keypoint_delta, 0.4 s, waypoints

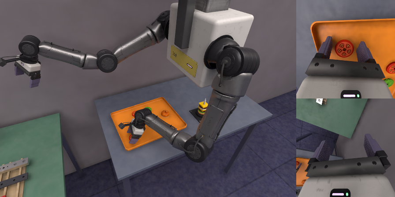R -582 457 695, -44 89 -11, -79 -33 51, 94. L -98 821 632, -42 90 -10, -24 0 97, 69. Base. Camera 846, 0 64 77, 100 0 0

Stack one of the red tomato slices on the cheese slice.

L500500500511500457490500543 B500500500
